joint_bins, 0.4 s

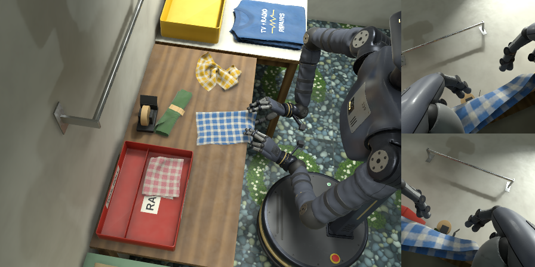R joints 31 49 -115 91 -92 -94 152, 394 -206 778, 88 34 -35, 37 -2 93, 78, tips 14 0 125, 24 93 126, 6 93 125, -10 41 66, -21 39 60. L joints 24 9 -102 72 -90 -80 133, 402 -102 764, 84 -42 -35, -38 2 -93, 77, tips 15 -1 124, 24 -93 125, 7 -93 125, -10 -40 66, -22 -39 60. Torso joints 704. Base. Camera 557 766 2099, 3 -54 -84, -99 -11 3

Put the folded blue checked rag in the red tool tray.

133 126 124 126 132 128 130 206 128 128 128 128 128 128 128 128 128 128 128 128 128 128 128 131 128 130 126 130 131 130 205 128 128 128 128 128 128 128 128 128 128 128 128 128 128 128 128 128 128 128
